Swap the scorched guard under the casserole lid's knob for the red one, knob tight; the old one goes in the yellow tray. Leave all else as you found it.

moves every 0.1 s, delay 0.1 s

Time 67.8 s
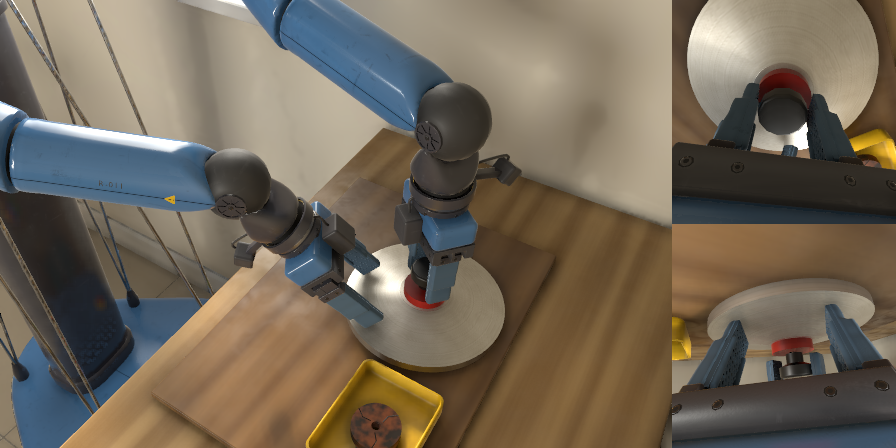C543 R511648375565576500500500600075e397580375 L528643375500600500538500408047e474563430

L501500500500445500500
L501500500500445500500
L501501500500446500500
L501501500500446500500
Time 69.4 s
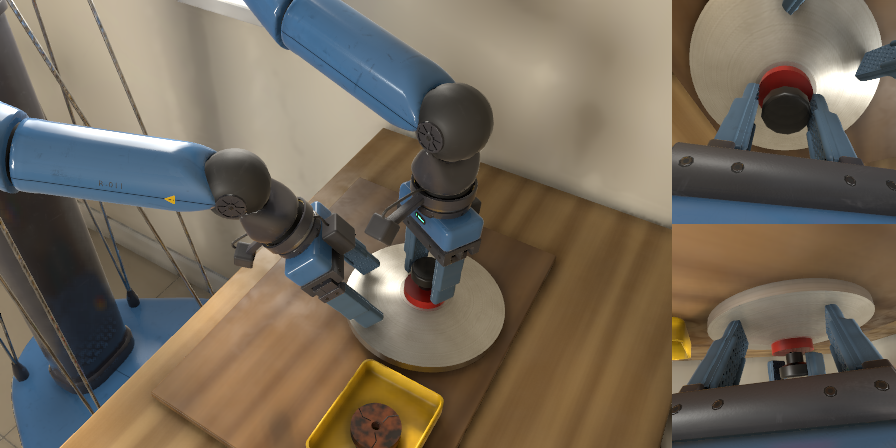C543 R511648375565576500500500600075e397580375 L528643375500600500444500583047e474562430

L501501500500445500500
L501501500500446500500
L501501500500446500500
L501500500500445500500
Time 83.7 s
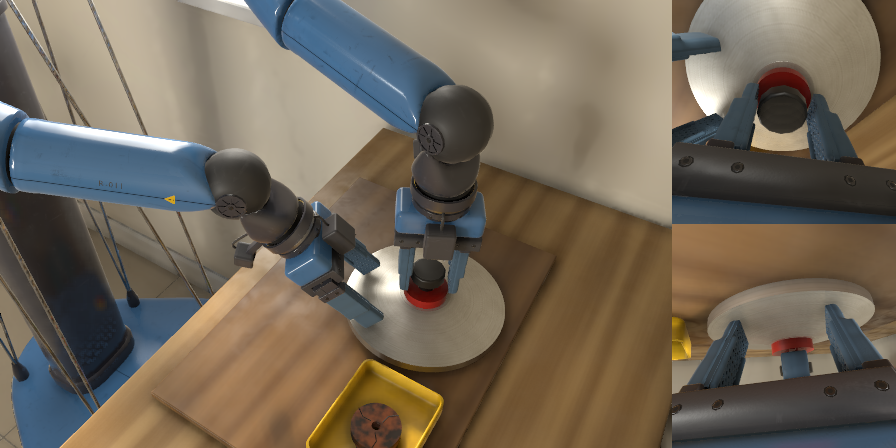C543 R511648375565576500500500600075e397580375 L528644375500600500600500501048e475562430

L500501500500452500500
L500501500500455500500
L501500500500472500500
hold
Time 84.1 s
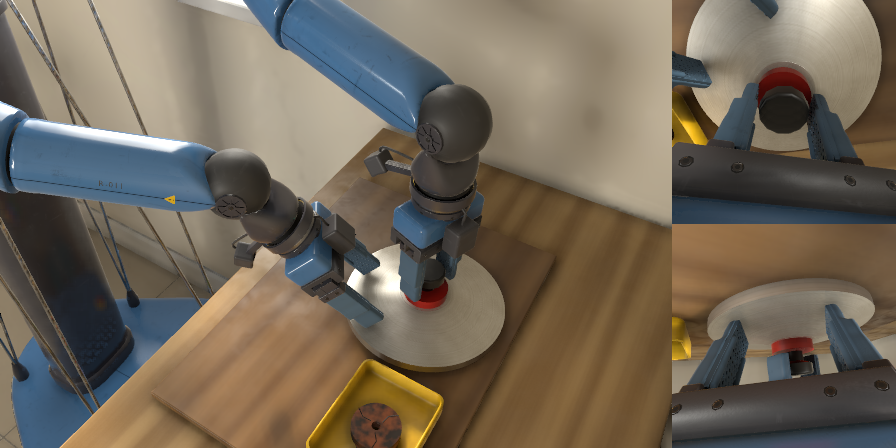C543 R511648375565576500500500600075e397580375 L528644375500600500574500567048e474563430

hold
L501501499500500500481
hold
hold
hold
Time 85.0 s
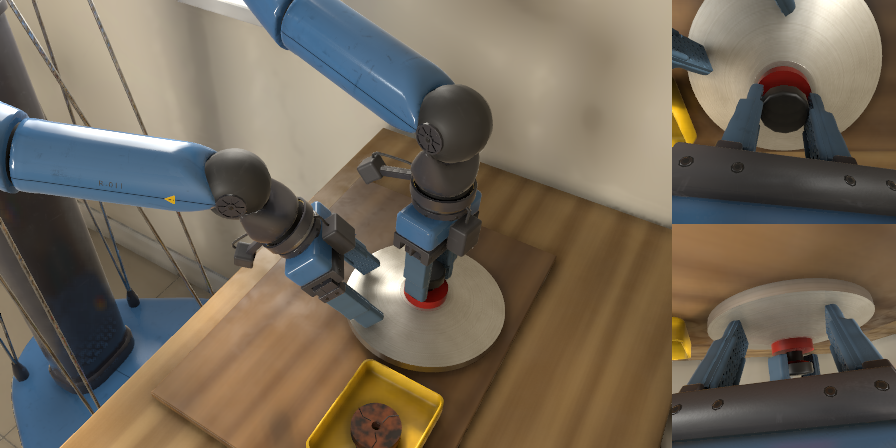C543 R511648375565576500500500600075e397580375 L528644375500600500569500573040e474562430

L501501500500538501500
L501502500500546501500
L501502501500547500500
L501502501500548500500
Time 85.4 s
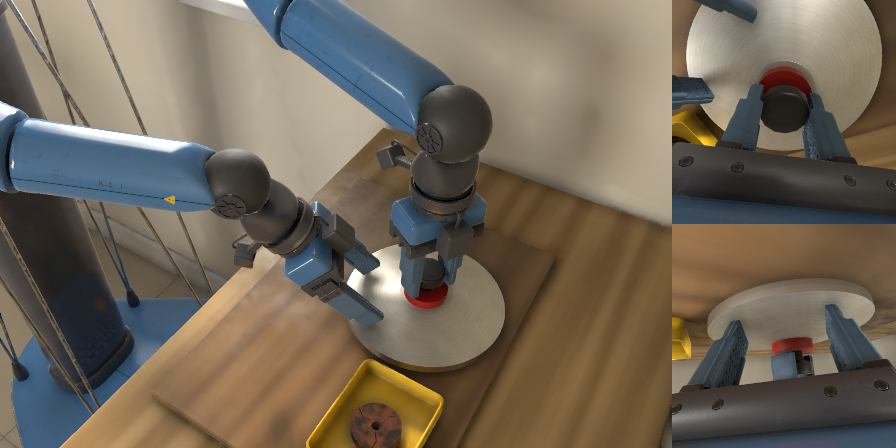C543 R511648375565576500500500600075e397580375 L528644375500600500594500533040e474562430

L502502501500548500500
L502502501500547500500
L502503501500547500500
L503503501500548500500
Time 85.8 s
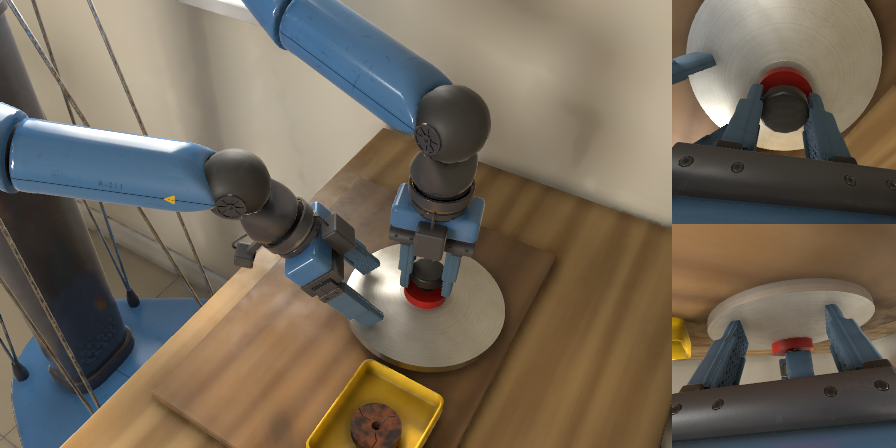C543 R511648375565576500500500600075e397580375 L527644375500600500592500462040e474563430

L503503501500547500500
L503503500500541500500
L504503500500536500500
L504502500500535500500
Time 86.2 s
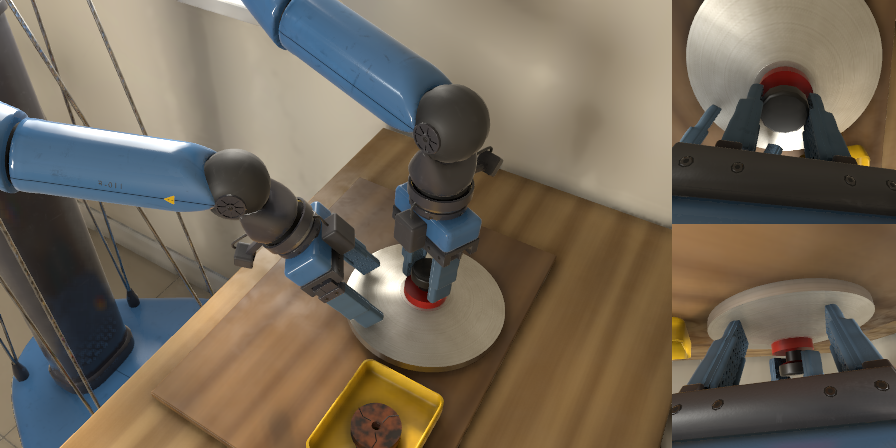C543 R511648375566576500500500600075e397580375 L527644375500600500547500412040e474563430

L504502500500532500500
L504502500500520500500
hold
hold
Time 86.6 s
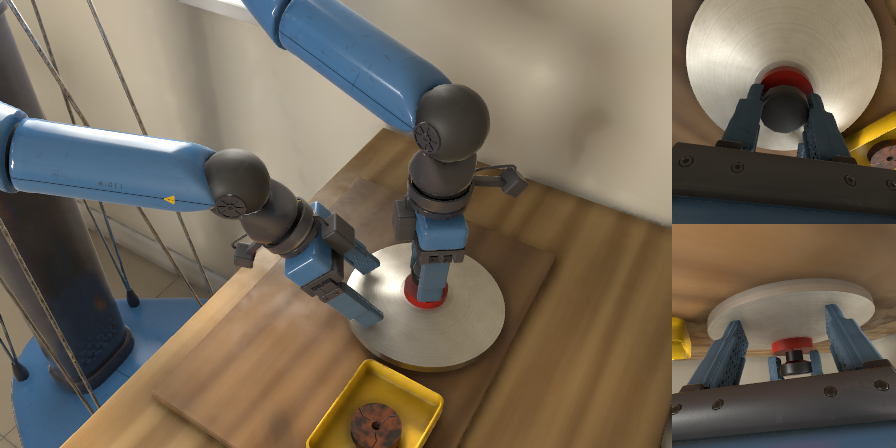C543 R511648375565576500500500600075e397580375 L527644375500600500506500400040e474563430

hold
L504502499500510500500
L504502499500517500500
L504502499500512499500
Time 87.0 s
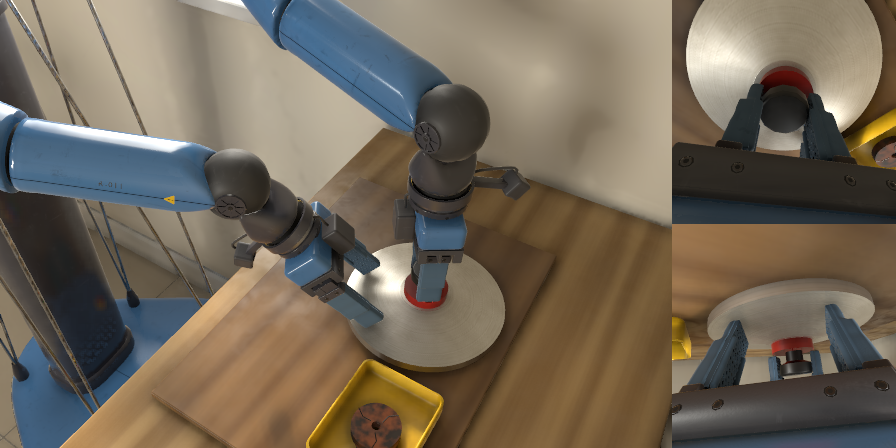C543 R511648375565576500500500600075e397580375 L527644376500600500500500400040e474563430

L504502499500505499500
hold
hold
L504502499500501500518
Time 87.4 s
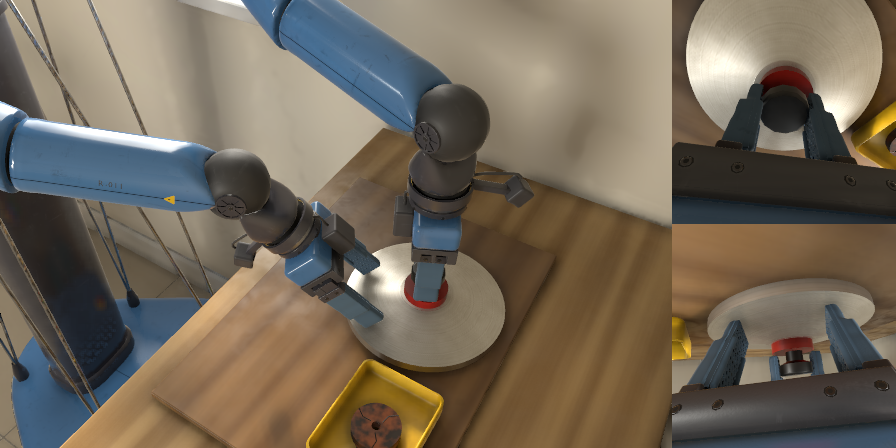C543 R511648375565576500500500600075e397580375 L527644376500600500490500401040e474563430

hold
hold
hold
hold
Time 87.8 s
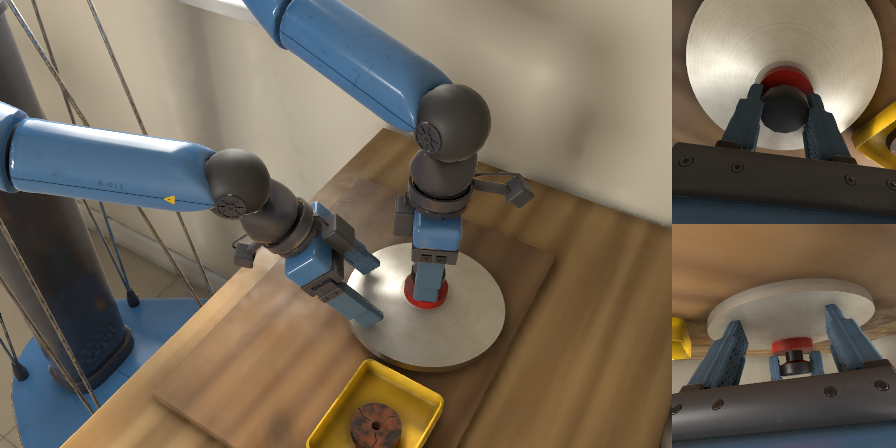C543 R511648375565576500500500600075e397580375 L527644375500600500489500401045e474563430

hold
R499503500 L501495500
R499496500 L500486500
R498486500500500502500 L499477503499499499503
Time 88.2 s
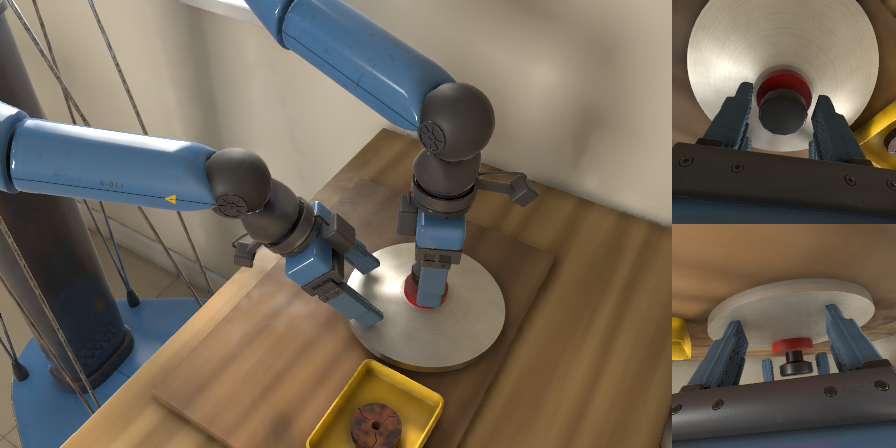C543 R511648375565576500500500600075e397581375 L528642375500600500489500401058e474563430

R495477500500500503500 L498469508497498497500
R486475501500500506500 L495470516494496494509
R477476501500500510500 L492477525491493492500
R472478501500500513500 L490482530490492491507
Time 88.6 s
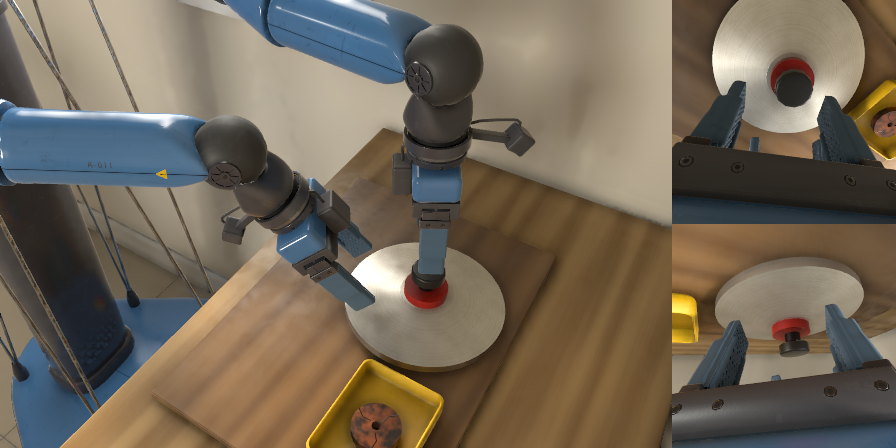C543 R507639375559581500500500600075e393581375 L527630380507600493493494400070e467570438

R472481500500500513500 L491484530489492491500
R478485500500500511500 L493487524491493493503
R485490500500500508500 L495492516493495495500
R491494499 L498496509496497497500
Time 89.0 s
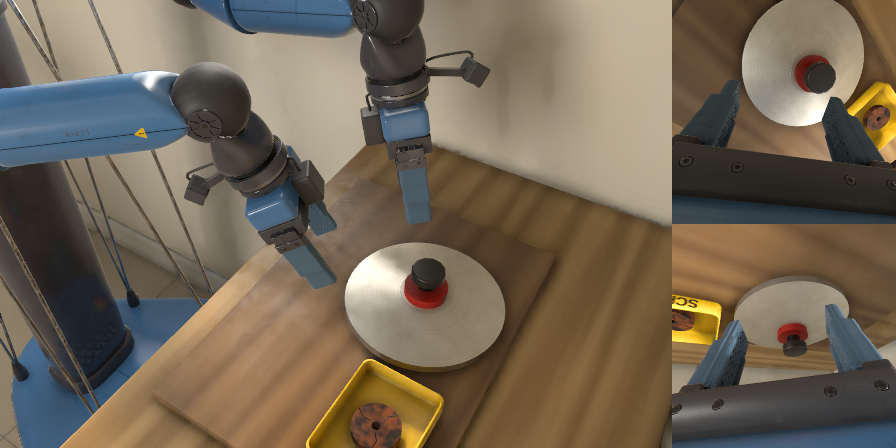C543 R496631375545590500500500600075e390581375 L523623392520596480502479402080e453578454

R496498499500500502500 L499499503
hold
L500500500
hold
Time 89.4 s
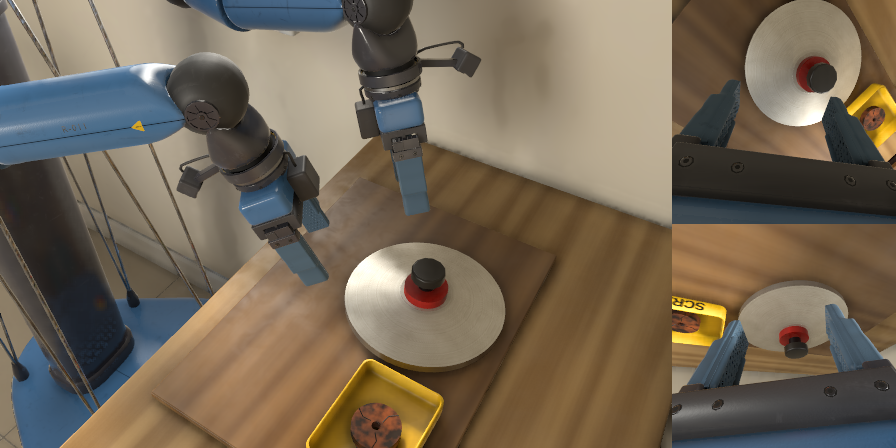C543 R494630375542591500500500600075e390581375 L523623393522595478504477403080e450579457

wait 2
L499499500
hold
L499499500
hold
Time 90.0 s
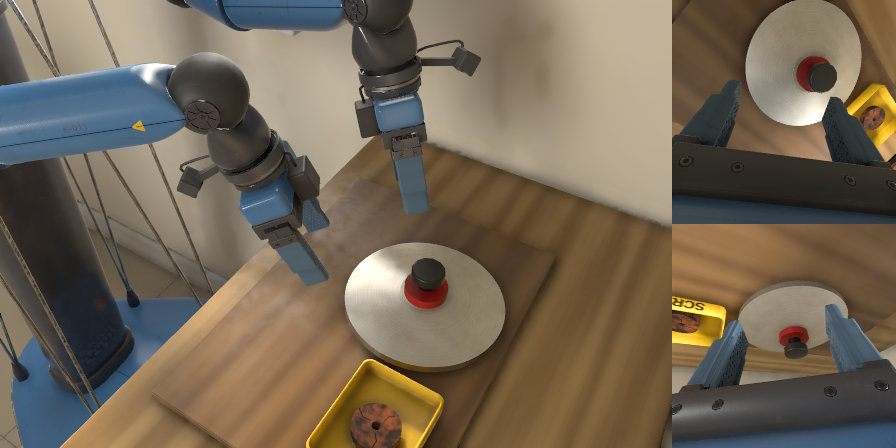C543 R494630375542591500500500600075e390581375 L523623393522595478504477403080e450579457

hold
hold
hold
hold
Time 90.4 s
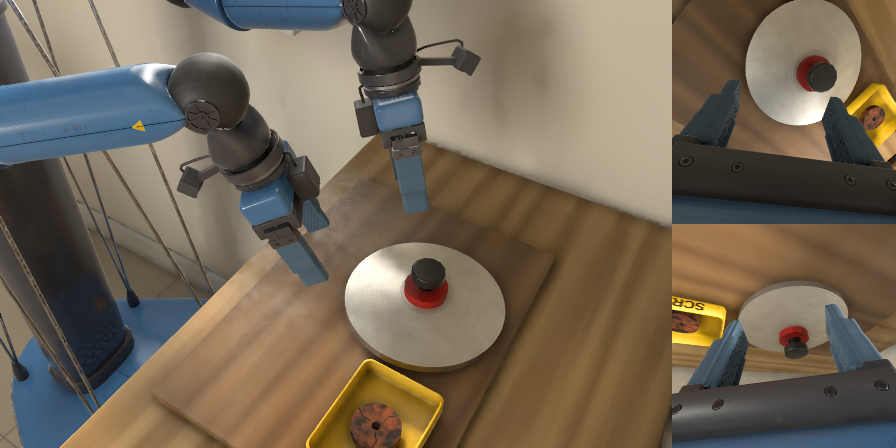C543 R494630375542591500500500600075e390581375 L523622393522595478504477403080e450579457

hold
hold
hold
hold
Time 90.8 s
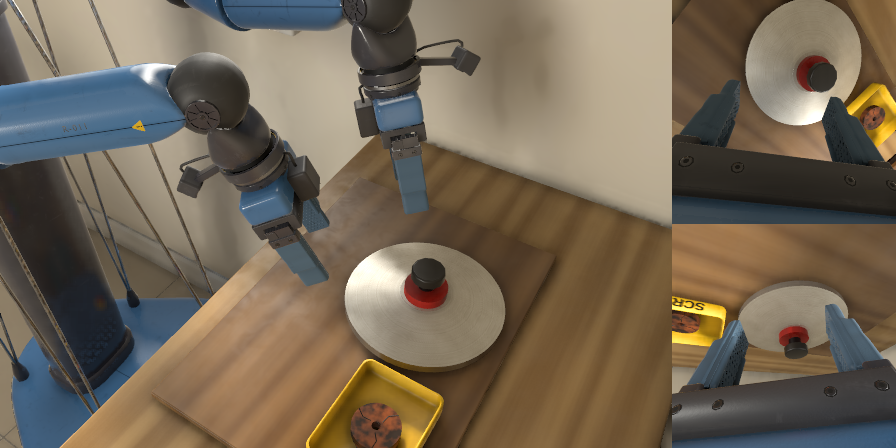C543 R494630375542591500500500600075e390581375 L523622393522595478504477403080e450579457

done
